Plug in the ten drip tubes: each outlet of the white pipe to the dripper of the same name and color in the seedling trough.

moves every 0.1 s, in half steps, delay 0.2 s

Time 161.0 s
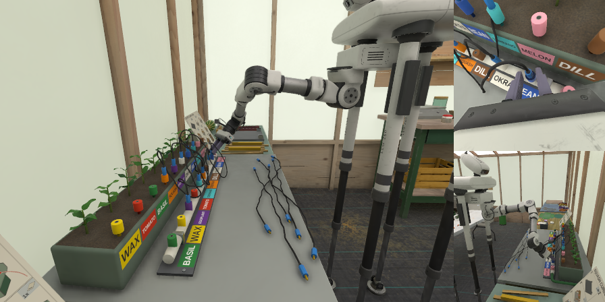C516 R474585529438570464449499586027e526497476

R535434508504510492500e515448471
R540418500507518485500e520458433
R541410483509526479500e527476394
R539410466509528478500e536482380
R536418448508530476500e547492374
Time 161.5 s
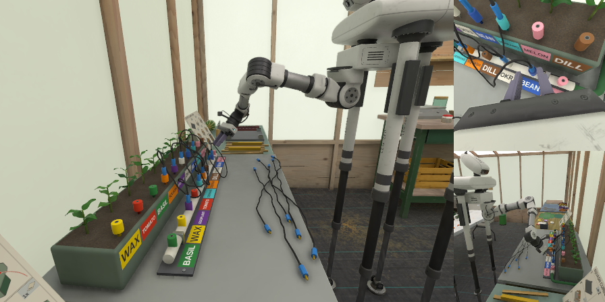C516 R481573531440574471456500590031e529489469

R536428435507530474500e556502370
R532440420505530474500e566502375
R531450412504530475500e576496384
R531460405503530473500e580500395
R529470402501528474500e582506405
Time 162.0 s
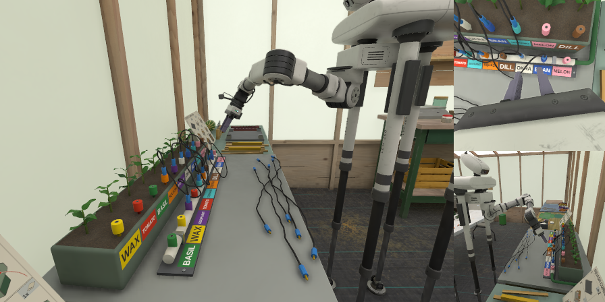C516 R491552515453588492483500599031e545487432

R528478398501528474500e580512417
R528484398499530475500
R527490396497530474500
R527496396495530474500
R525498397495530474500
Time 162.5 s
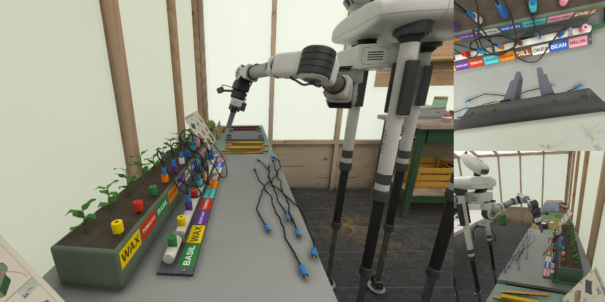C516 R499545490473596503510499599031e565490411

R525500397493530475500e549508471
R525502397491530476500e543502478
R525504395489530476500e541488483
R525508395489530476500e536486487
R525512395487530477500e532492488
